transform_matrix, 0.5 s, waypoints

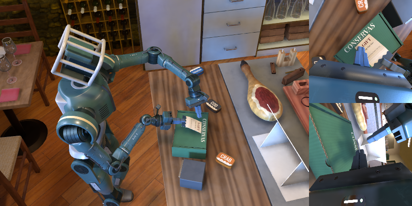R 495 106 998, 93 27 -25, 26 0 97, 0. L 584 137 1019, 21 -32 -93, -83 -55 1, 0. Base. Camera 591 -1075 2381, -14 68 -72, 99 14 -7
right matrix: -0.255 0.260 0.931 0.495 0.964 -0.003 0.265 0.106 0.072 0.966 -0.250 0.998; gripper: 0.000
left matrix: 0.515 -0.832 0.206 0.584 -0.769 -0.555 -0.319 0.137 0.379 0.006 -0.925 1.019; gripper: 0.000
base: 0.000 0.000 0.000

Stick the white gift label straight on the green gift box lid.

right matrix: -0.261 0.259 0.930 0.486 0.963 -0.001 0.271 0.105 0.071 0.966 -0.249 0.957
left matrix: 0.515 -0.832 0.204 0.582 -0.769 -0.554 -0.318 0.101 0.378 0.007 -0.926 0.962; gripper: 0.001
